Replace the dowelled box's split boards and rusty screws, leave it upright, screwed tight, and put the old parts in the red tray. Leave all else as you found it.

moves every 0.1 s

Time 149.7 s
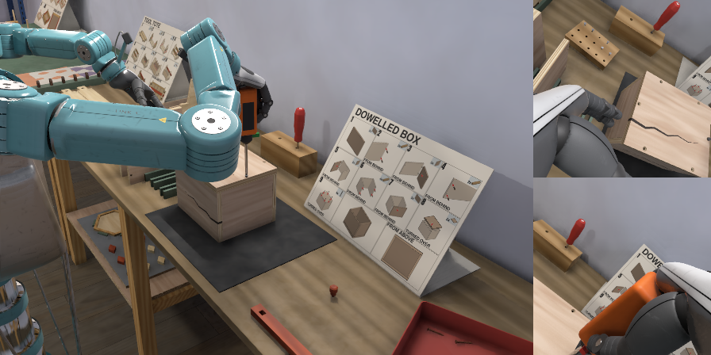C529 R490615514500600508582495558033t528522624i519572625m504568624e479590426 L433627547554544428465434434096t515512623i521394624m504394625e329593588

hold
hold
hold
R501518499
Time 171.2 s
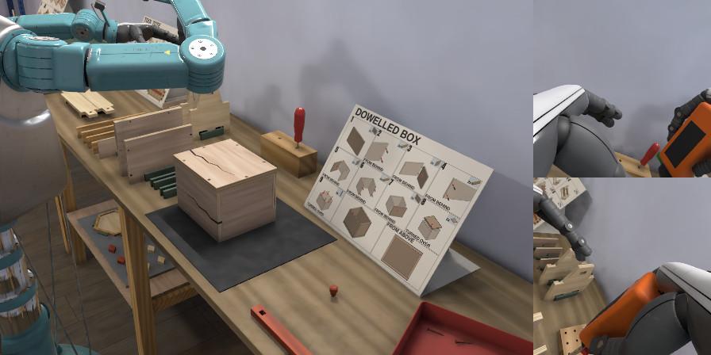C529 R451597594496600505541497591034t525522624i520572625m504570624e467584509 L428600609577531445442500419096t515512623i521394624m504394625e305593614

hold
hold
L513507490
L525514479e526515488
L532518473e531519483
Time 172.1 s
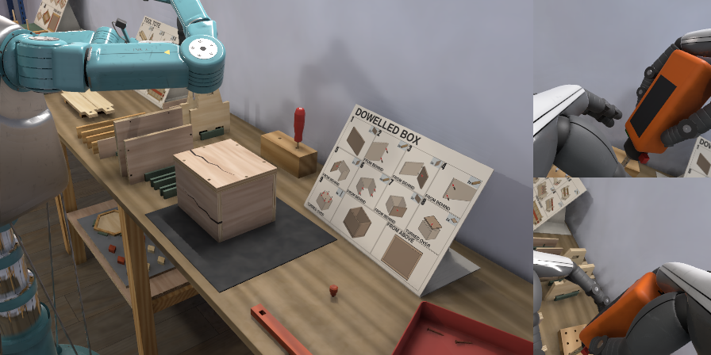C529 R451597594496600505541497591034t525522624i520572625m504570624e467584509 L446610594578531445442500418096t515512623i521394624m504394625e322602604

L498503482e500503499
L490500486e493504503
L491500487e494503503
L495499490i500503501e496500502
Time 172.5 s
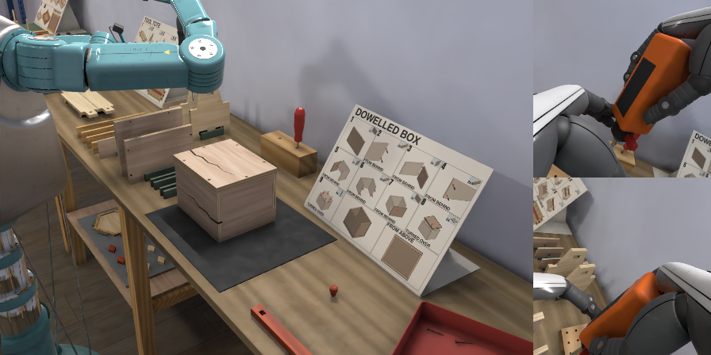C529 R450597593496600504540498591034t525521624i520572625m504569624e467584509 L444611588578531446443500418096t515512623i521391623m504394625e321603604

R502499500501500500500 L498499494e499496502
R501499501 L502498501i501507503e502490502
L505498509e503488502
L499494521i501507503e497484507
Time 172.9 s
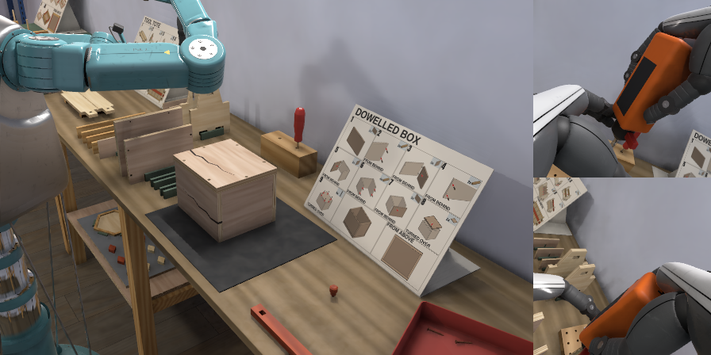C529 R451597593496600505540497591034t524521624i520572625m504569624e467584508 L445610589578531445443500418096t515512623i520394624m504394625e322600605

L491492529e489481512
L490493523i501500500e490485510
L495497509i500497499
Li500496499
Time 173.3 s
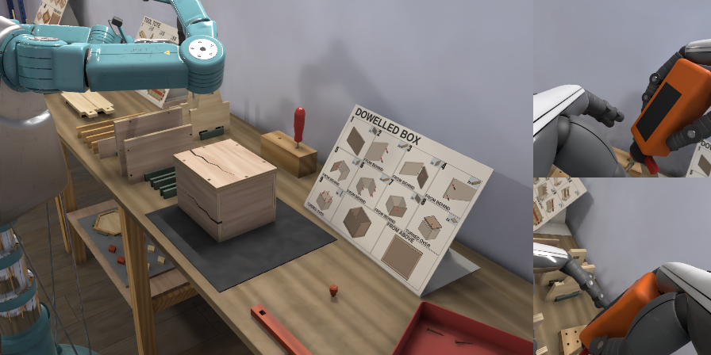C529 R450597594496600505540497591034t525521624i520572625m504569624e467584509 L442608597578531445443500418096t515512623i521398625m504394625e318595608

L501500500i500496499
hold
hold
L481493514
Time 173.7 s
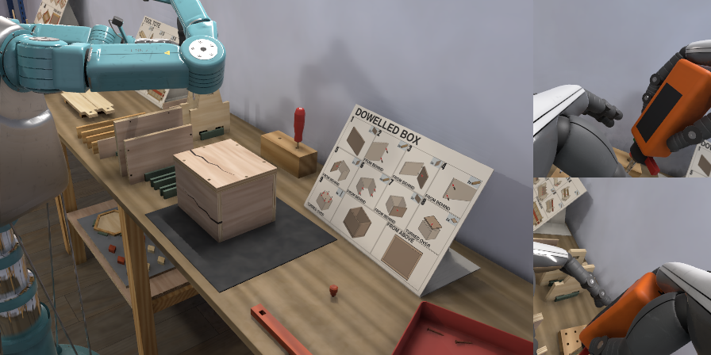C529 R451597594496600505540497591034t525521624i520572625m504569624e467584509 L442608597578531445443500418096t515512623i521395625m504394625e318594608

R503500499500501500500 L463488527499499501500
R517507498500505500500 L452496527494496505500e455485520
R535515495500510500500 L451510516489493509500e456491515
R546520491500512500500 L452517510487492511500
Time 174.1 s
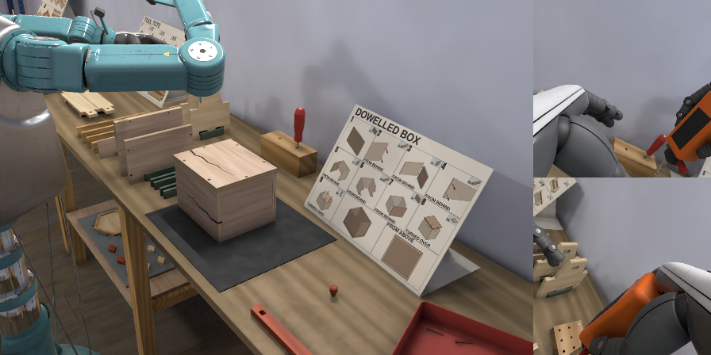C529 R458601593496600505547497588034t524521624i520572625m504569624e468585505 L424607606579532448448490415096t515512623i521396625m504394625e302590616

R548519491500512499500 L453518509487492512500
R546519492500512499500 L451518509487492512500
R545519493500513500500 L450518510486492513500e460488504
R545519492501513500500 L451519509486492513500e462486502
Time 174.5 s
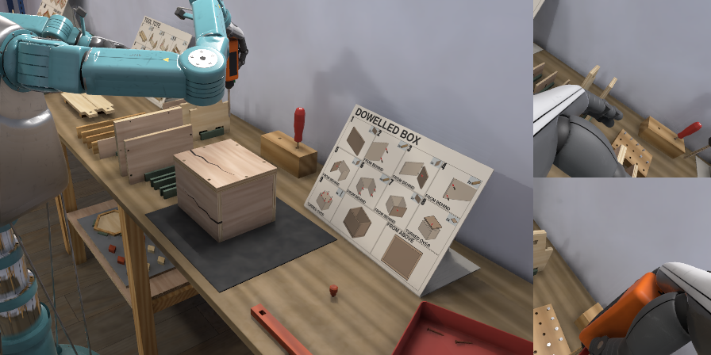C529 R478609589497600506562497578034t524521624i520572625m504570624e468587498 L404615611580536451462466414096t515512623i521396625m504394625e284588618

R546519492501512499500 L452518509487492512500e463488499
R546519492500512499500 L452518509487492512500
R545519492500512499500 L451518510486492513500
R545520492501512500500 L451519510486492513500
